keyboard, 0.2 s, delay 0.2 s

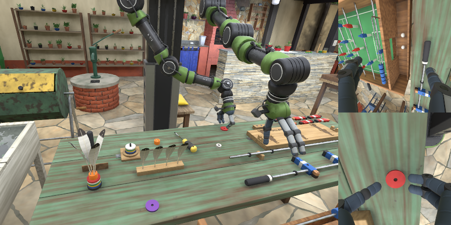R 365 545 1022, 0 100 0, -29 0 96, 49, tips 0 -33 130, 12 33 131, -12 33 131. L 374 335 517, 19 91 -38, -10 40 91, 126, tips 0 75 145, 12 -74 147, -12 -74 147. Base. Camera 571, 2 42 91, 100 -6 0

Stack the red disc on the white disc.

R> x1
